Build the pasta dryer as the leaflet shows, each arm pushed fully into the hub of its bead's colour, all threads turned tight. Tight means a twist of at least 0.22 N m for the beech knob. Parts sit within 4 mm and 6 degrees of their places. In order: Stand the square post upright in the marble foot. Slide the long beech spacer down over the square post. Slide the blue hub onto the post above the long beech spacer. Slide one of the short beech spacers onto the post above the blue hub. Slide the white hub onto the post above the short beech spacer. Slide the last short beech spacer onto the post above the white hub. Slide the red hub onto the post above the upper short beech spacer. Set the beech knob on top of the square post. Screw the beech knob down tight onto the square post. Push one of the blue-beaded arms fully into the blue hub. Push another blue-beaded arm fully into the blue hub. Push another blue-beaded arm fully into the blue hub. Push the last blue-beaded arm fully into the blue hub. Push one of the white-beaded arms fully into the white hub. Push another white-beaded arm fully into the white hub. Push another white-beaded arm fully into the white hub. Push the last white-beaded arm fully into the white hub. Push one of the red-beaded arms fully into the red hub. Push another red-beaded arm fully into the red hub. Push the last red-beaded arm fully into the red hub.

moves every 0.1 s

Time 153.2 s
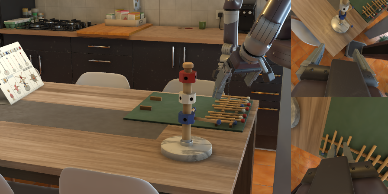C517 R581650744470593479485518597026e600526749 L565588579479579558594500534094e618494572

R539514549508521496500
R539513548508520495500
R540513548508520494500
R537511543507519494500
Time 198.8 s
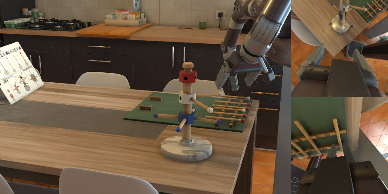C517 R616658810519598494533500595026e616549770 L565588579479579558594500534094e618494572

hold
R501501499
R501508499
R502516498
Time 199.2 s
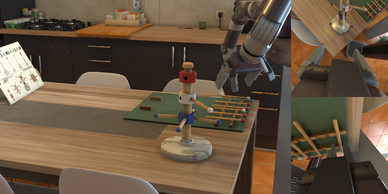C517 R616661810519598493533500595026e616551770 L565588579479579558594500534094e618494572

R503520498
R504520498
R504517498
R503513499501500500474
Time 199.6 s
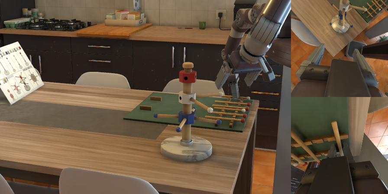C517 R618669810519598493533500594023e617560769 L565588579479579558594500534094e618494572

R502507499
hold
hold
R501500499
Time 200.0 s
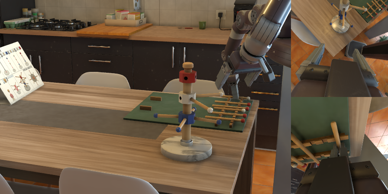C517 R618670810519598494533499594011e617562768 L565588579479579558594500534094e618494572

R499489498500499501500
R495477495500497502500
R479474483500492506500
R462479470501485510500
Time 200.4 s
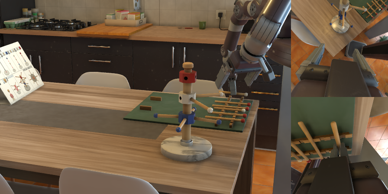C517 R611663805514599496525500597011e615550770 L565588579479579558594500534094e618494572

R452485461502481511500
R450489457504480511500
R452491455505480510500
R455491454507480509500
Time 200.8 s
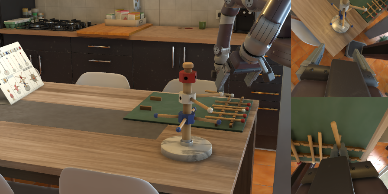C517 R590658788499600506496494600011e603536765 L565588579479579558594500534094e618494572

R457491453509479508500
R457491450510479508500
R458491448511479508500
R459491448511478509500
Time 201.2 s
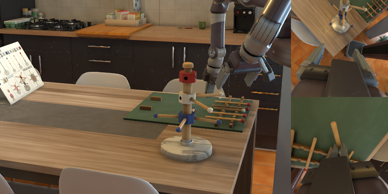C517 R572655768485597519467477592011e587530754 L565588579479579558594500534094e618494572

R459491448510477511500
R460490447509476512500
R460489446507474513500
R460488445505473514500
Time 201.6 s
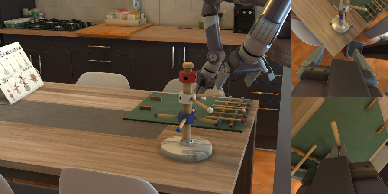C517 R554650746462590522443458571011e573529738 L565588579479579558594500534094e618494572

R460488444503472516500
R460487444501471516500
R461486443500470516500
R461485444499469516500
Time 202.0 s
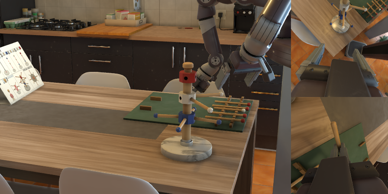C517 R537645722438578504430442542011e566531725 L565588578479579558594500534094e618494572

R463485445497469515500
R465484446497469515500
R466484447497468515500
R468484447497468514500
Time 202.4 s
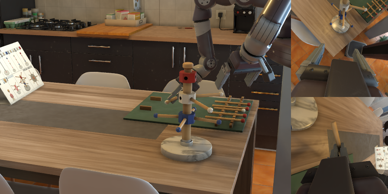C517 R521639699429564471431429512011e562533718 L565588578479579558594500534094e618494572

R470483448496468513500
R473483449497468513500
R475483450497468513500
R477482450498468513500
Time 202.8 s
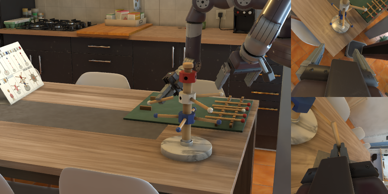C517 R509632678440550438446417486011e559535712 L565588578479579558594500534094e618494572

R480483452498468512500
R483483453499468512500
R487484455499469512500
R492485456500469511500
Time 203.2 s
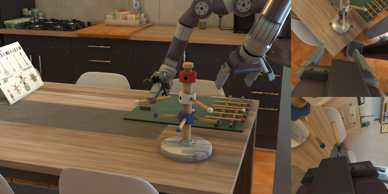C517 R503626658467541415472410468011e556541704 L565588578479579558594500534094e618494572

R499486459500469511500
R504488462500469511500
R510491468501471510500
R514493474501475509500
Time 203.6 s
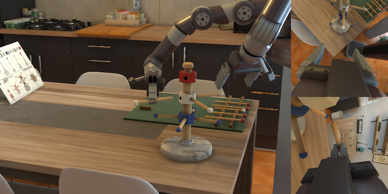C517 R505621643500540408502408460011e555551696 L565588578479579558594500534094e618494572

R515495480500480507500
R515497485500484505500
R512498490500488504500
R509498494500491503500
